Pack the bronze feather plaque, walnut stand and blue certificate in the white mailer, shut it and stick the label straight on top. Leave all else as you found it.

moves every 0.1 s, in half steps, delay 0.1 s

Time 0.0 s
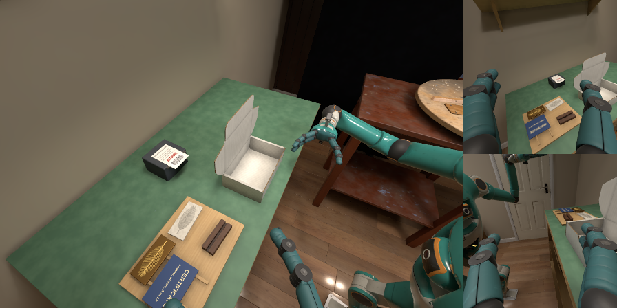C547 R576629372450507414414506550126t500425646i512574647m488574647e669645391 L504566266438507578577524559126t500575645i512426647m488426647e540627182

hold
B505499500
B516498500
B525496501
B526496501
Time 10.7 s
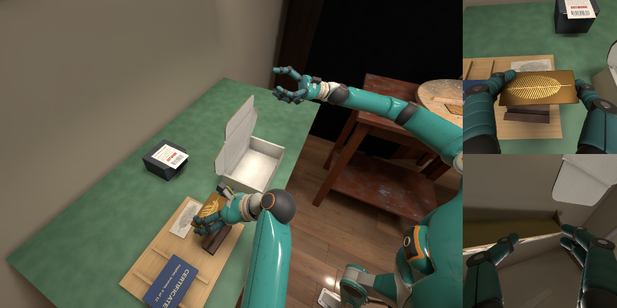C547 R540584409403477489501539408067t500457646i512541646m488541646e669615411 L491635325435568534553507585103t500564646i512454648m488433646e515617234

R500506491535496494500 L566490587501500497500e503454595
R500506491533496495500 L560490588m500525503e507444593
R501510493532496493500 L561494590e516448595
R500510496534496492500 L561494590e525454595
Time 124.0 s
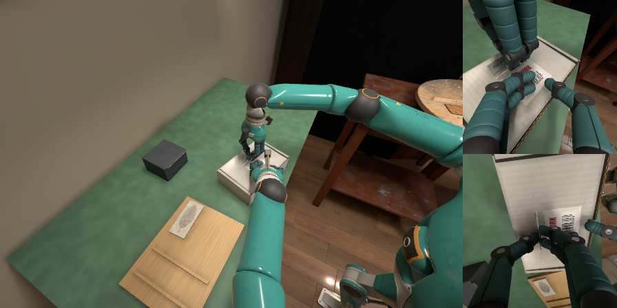C547 R521638378500600498569499428000t500493644i512505646m488506646e595585377 L533638364512557581599495490014t500516645i512485647m488486646e513592244

hold
Rt500507497i500492497m500493497
Rt500502499i500497499m500498499 Lm500498501
Rt500499500i500501500m500501500
Rt500498500i500502500m500502500
Rt500497500i500504500m500504500
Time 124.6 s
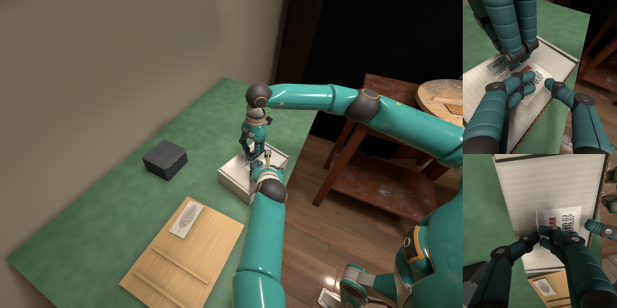C547 R521638378500600498569499428000t500492645i512505647m488507646e595585377 L533638364511557581599495490014t500516645i512485647m488486646e513592244

Rt500496500i500505500m500505500
Rt500492500i500508500m500507500 Lm500498502
Rt500492500
Rt500493500
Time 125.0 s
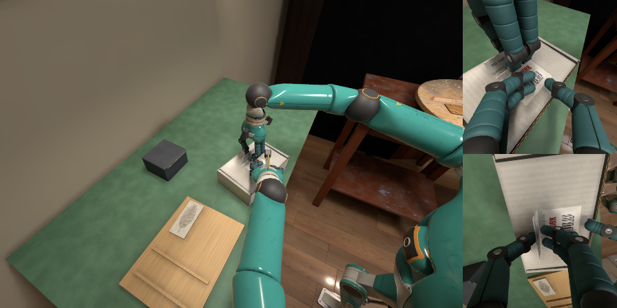C547 R521638377500600498569499428005t500488645i512509647m488511646e595585377 L533638364511557581599495490014t500516645i512485647m488486646e513592244

Rt500495500 Lm500497502
R499500503i500501500
R496500506501500502500t500499501
R491500509505500506500
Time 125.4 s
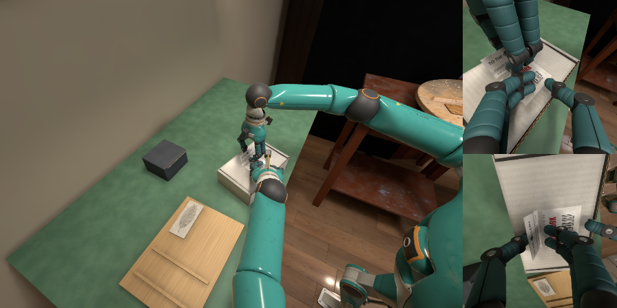C547 R521638377500600498569499428018t500480645i512514647m488515646e595585377 L533638364511557581599495490014t500516645i512485647m488486646e513592244

R487502513510500511500t500501500
R482502518511500512500t500502500
R479500520511500512500 Lm500497502
R479498520511500512500 Lm500498501
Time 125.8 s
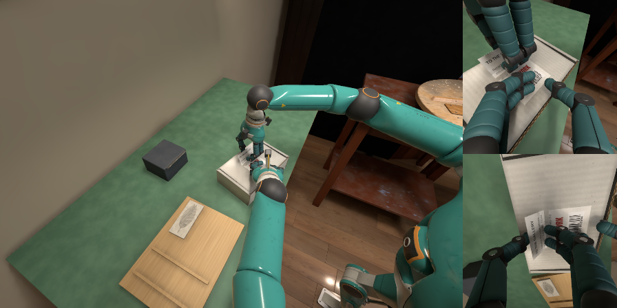C547 R519639379495600502569506428017t500481646i512515647m488515646e596585379 L533638365512557582599495490014t500516645i512485647m488485647e513592244

R482496518509500509500t500499500
R487496513506500508500t500501500 Lm500501500
Lm500502499
hold
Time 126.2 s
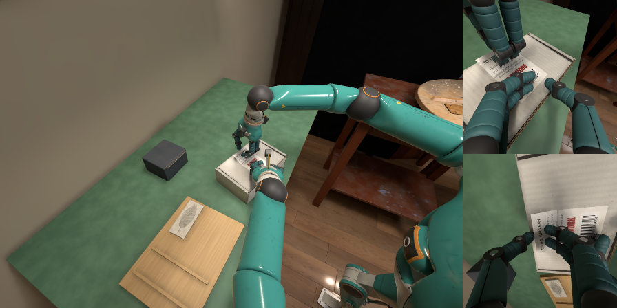C547 R514639384486599510568517429016t500482646i512515647m488515646e597584379 L533638365512556582599495489016t500516645i512485647m488482648e513592244

R498502501 Lm500503499
hold
Lm500503499
R503500501
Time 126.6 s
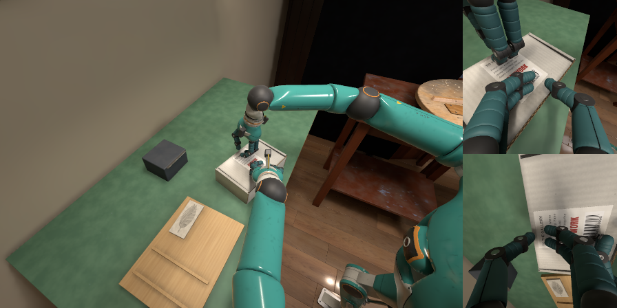C547 R514639384485598510568517429014t500484646i512515647m488515646e597584379 L533638365512556582599495489015t500516645i512485647m488483647e513592244

R508498507 Lm500504499
R514494515
R523490524497500504500
R531490527496500509500
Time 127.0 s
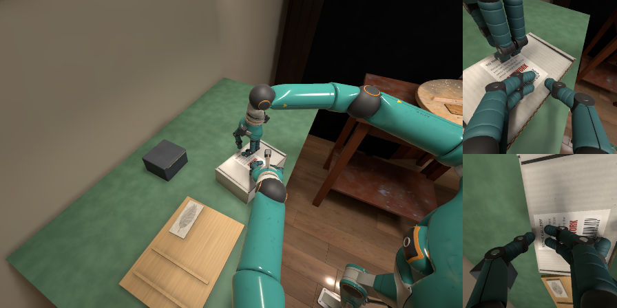C547 R515638385485598510568517429014t500484646i512515647m488515646e598584381 L533638365512556582599495489015t500516645i512485647m488484647e513592244

R537494524491500518500 Lm500503499
R537498515486498525500
R538498512485498528500
R538498512486498530500
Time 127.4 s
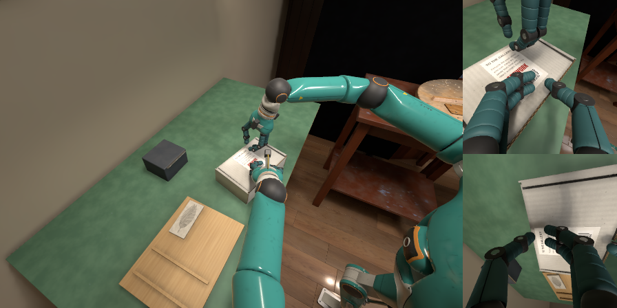C547 R522637390473596504566522428014t500484646i512515647m488515646e612584395 L533638365512557582599495489014t500516645i512485647m488485646e513592244

R532500511487498527500
R527502509488498520500
R516510505492498511500 Lm500502500
R506520504496498506500
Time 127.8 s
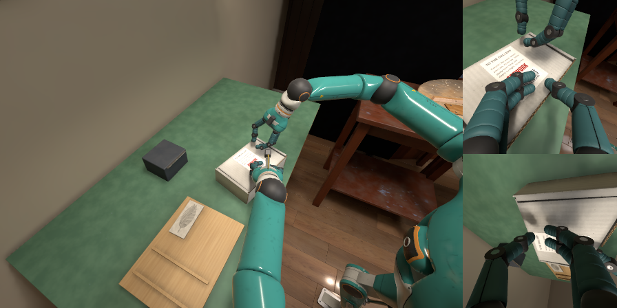C547 R529636392455589495562527426014t500484646i512515647m488515646e629588406 L533638365512557582599495490014t500516645i512485647m488485646e513592244

R500522500
R500518500
R500512500
hold
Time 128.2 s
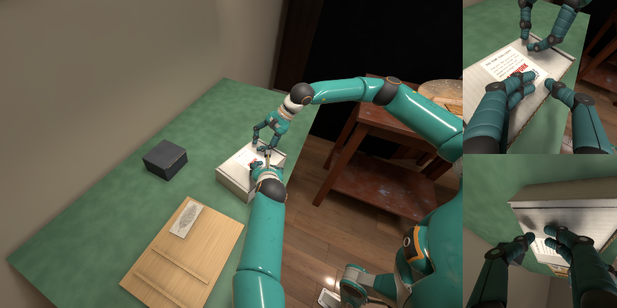C547 R530640392452588493562528426014t500484646i512514646m488515646e631590407 L533638365512557582599495490014t500516645i512485647m488485646e513592244

Ri500502501 Lm500502500
Ri500503501
R500508504 L500512500
R500510504i500504502 L496512506m500502501
R500512504 L492512515m500501501
Ri500505503 L489512523
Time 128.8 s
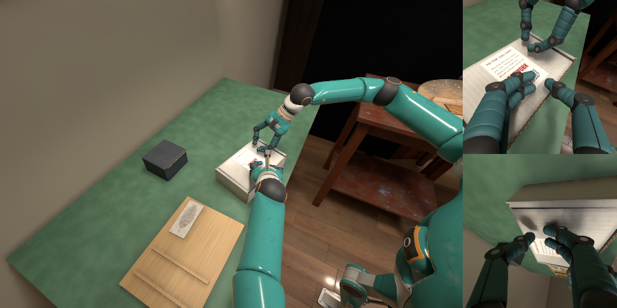C547 R530640392452588493562528426013t500484646i512513645m488515646e631590407 L532639365511557582599495490013t500516645i512485647m488487646e513592245

L485510528m500496502
Ri500507503 L478510531m500493503
L471510532m500491504
Ri500508503 L469508531m500489504
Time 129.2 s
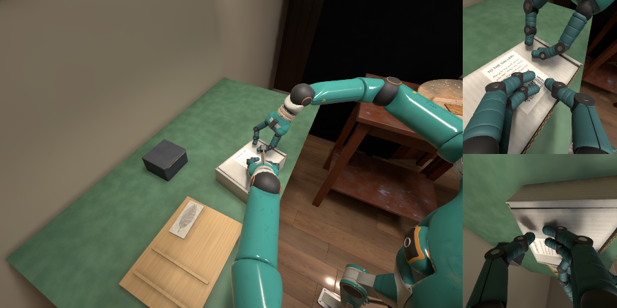C547 R530640392452588493562528426013t500484646i512512645m488515646e631590407 L530639369512557581599494489010t500516645i512485647m488493644e513593250

L466510531m500487504
Ri500509504 L464510531m500485505
L463510532m500485505
Ri500510504 L464512531m500485505
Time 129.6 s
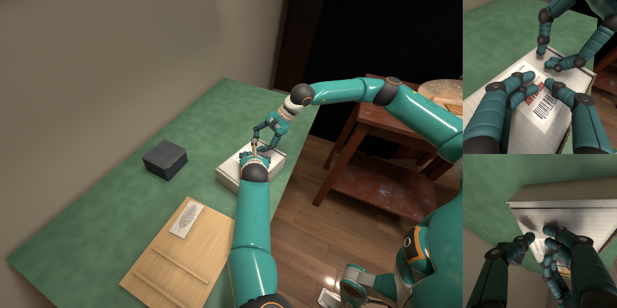C547 R530640392452588493562528426013t500484646i512512645m488515646e631590407 L524638376512557581599494489011t500516646i512485647m488491645e514595255

L464512531m500484504
Ri500511504 L469512527
L475514522m500487504
Ri500512504 L484514513
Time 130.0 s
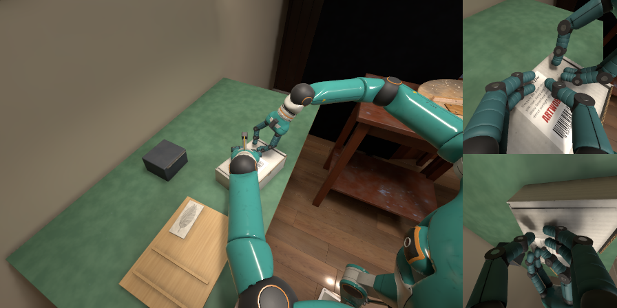C547 R530640392452588493562528427013t500484646i512513646m488515646e631590407 L517637383512557581599494489014t500516646i512485647m488484646e516599261

Lm500490503
Ri500513504 L496516502
Lm500490503
R501512502 L498514501
R502502504i500514504 L496504502
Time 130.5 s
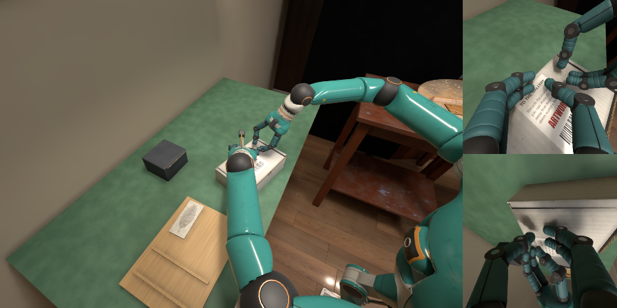C547 R530640392452587494562528427013t500484646i512513646m488515646e631590407 L515637385511557582599495490015t500516646i512485647m488484647e517600263

R503488505t500496500i500518503m500504500 L494488496t500504500i500496500m500486503e498482496
R507470505504494500500t500488500i500527501m500512500 L490464480497498499500t500513500i500487500m500476501e493468481
R511458504510486502500t500483500i500530498m500517500 L486442460497496499500t500517500i500483500m500481498e488460459
R514464502515480504500i500509498 L482444433497496499500m500494498e485462434
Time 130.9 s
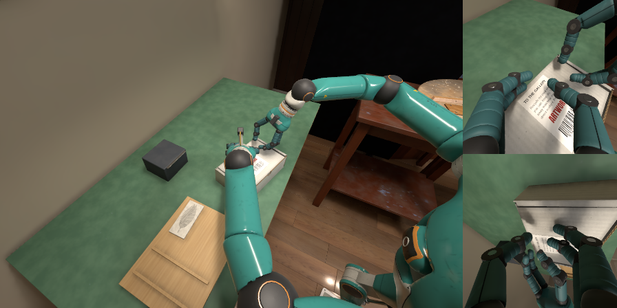C547 R531635393452588494564530429034t500476646i512534649m488522646e632589407 L514632382511558581599494491035t500524646i512478647m488467649e516596261

R516482501518474504500i500496498 L479454414497496499500m500502498e485464416
R517492503521470505500i500490499 L477462406495494498500m500505499e489462411
R517492503521470505500 L477462406495494498500
R517490503521472505500 L477462406495494498500
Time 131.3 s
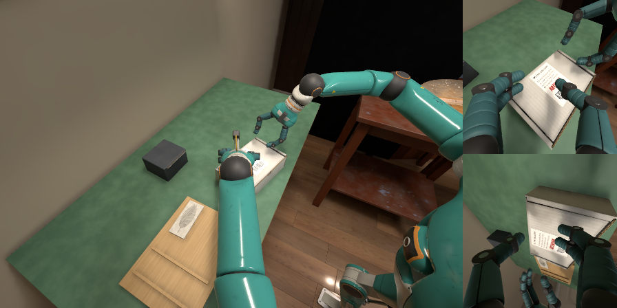C547 R534631393450587496574540445051t500466646i512536647m488532646e636586408 L510623366508560580600494495050t500534646i512468647m488465647e513587244

R516490501521472505500 L477462406493494499500
R517490503521472505500 L478464412493496499500
R517490503521472505500 L482468424495496498500
R515490504521472505500 L487480444
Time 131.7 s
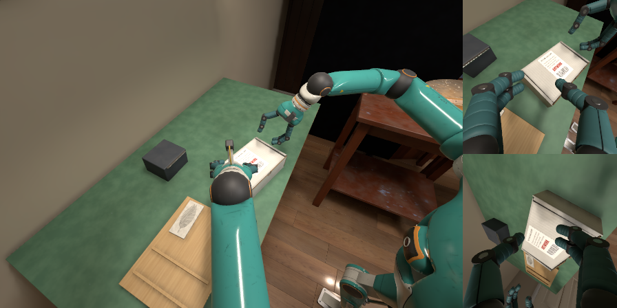C547 R538629394447585498581550469050t500466646i512534647m488533646e641585410 L505615345504563578600493500050t500534646i512467647m488466647e514582226

R515492504521470505500 L492486466
R517492503521470505500 L495494487497500499500
R517490503521472505500
R517490503521472505500
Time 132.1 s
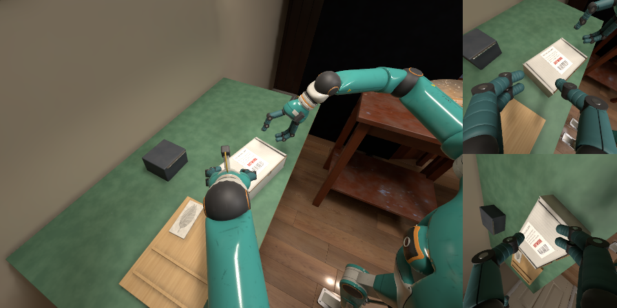C547 R542626395443582500582557500050t500466646i512534647m488533646e647584411 L503611337504564576600492501050t500534646i512467647m488466647e516580219

R517492503521472505500 L500502500
R515490504521472505500
R517490503521470505500
R516490501521470505500
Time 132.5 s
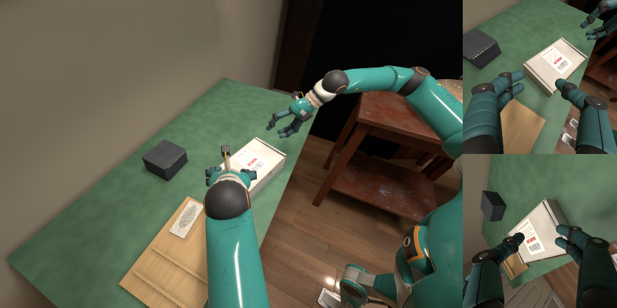C547 R545624395440580500577558526050t500466646i512534647m488533646e652583411 L503612337504565576600492501050t500534646i512467647m488466647e516580219

R517490503519472506500e529490499
R515490504519472506500
R517490503521472505500
R517492503521472505500
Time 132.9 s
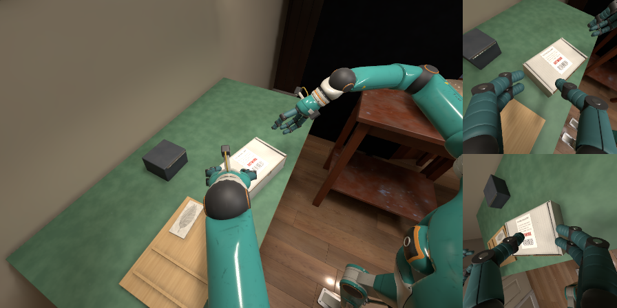C547 R548621396436577498566556551050t500466646i512534647m488533646e658582412 L503612337504565576600492501050t500534646i512467647m488466647e516580219

R515490504521470505500
R517490503521470505500
R517490503521472505500
R515490504521472505500
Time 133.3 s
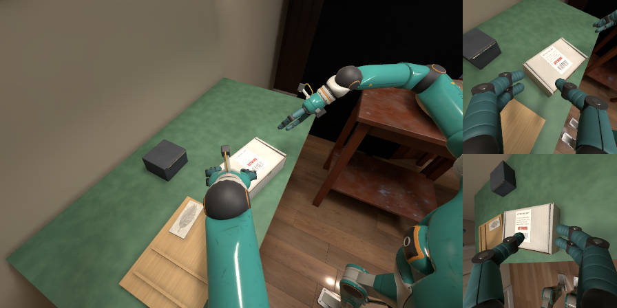C547 R552619396434575496550548572050t500466646i512534647m488533646e663581412 L503612337504565576600492501050t500534646i512467647m488466647e516580219

R515490504521470505500
R517490503521472505500
R517490503521472505500
R517490503521470505500
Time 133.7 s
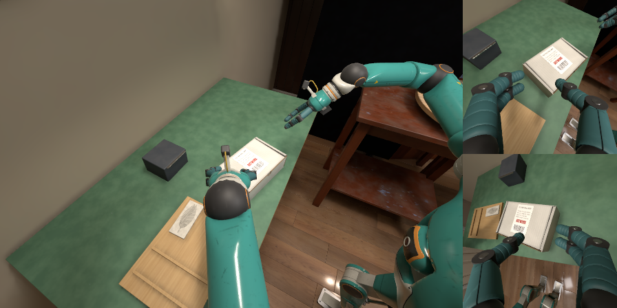C547 R555617397432573493533539586050t500466646i512534647m488533646e668581411 L503612337504565576600492501050t500534646i512467647m488466647e516580219

R515490504521470505500
R515490504521472505500
R515490504521472505500
R515492504519474506500
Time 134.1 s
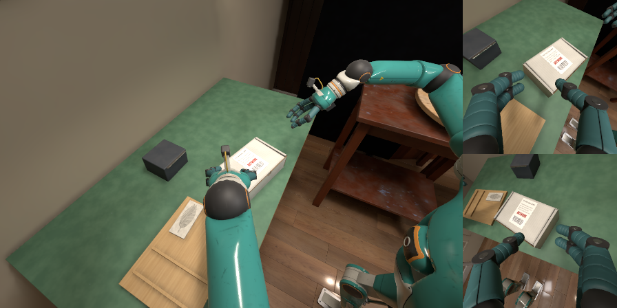C547 R559615398431572489512526596050t500466646i512534647m488533646e673580411 L503612337504565576600492501050t500534646i512467647m488466647e516580219

R513492503516476505500
R509494500513482503500
R505496502507490501500
hold
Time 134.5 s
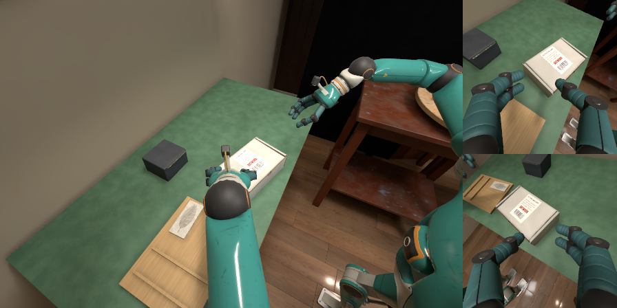C547 R561613398431571486493513599050t500466646i512534647m488533646e676580410 L503612337504565576600492501050t500534646i512467647m488466647e516580219

hold
R500502500500500500500
hold
R500500500
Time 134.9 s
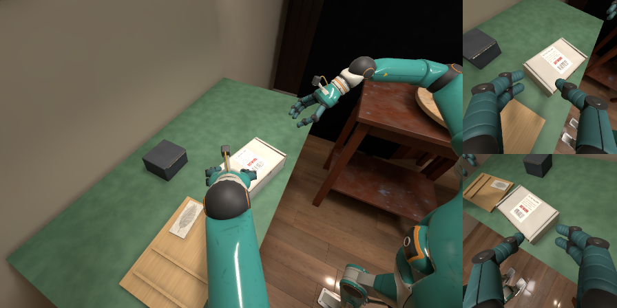C547 R562613398431571485492513599050t500466646i512534647m488533646e676580410 L503612337504565576600492501050t500534646i512467647m488466647e516580219

hold
hold
hold
hold
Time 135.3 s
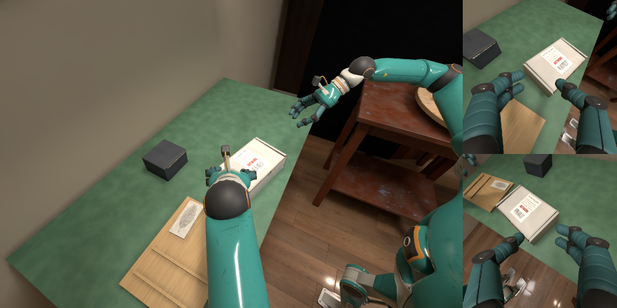C547 R562613398431571485492513599050t500466646i512534647m488533646e676580410 L503612337504565576600492501050t500534646i512467647m488466647e516580219

hold
hold
hold
hold
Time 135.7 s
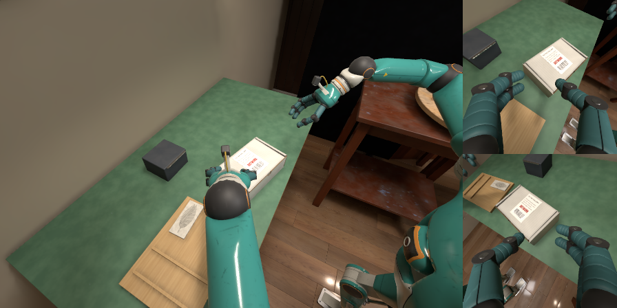C547 R562613398431571485492513599050t500466646i512534647m488533646e676580410 L503612337504565576600492501050t500534646i512467647m488466647e516580219

done
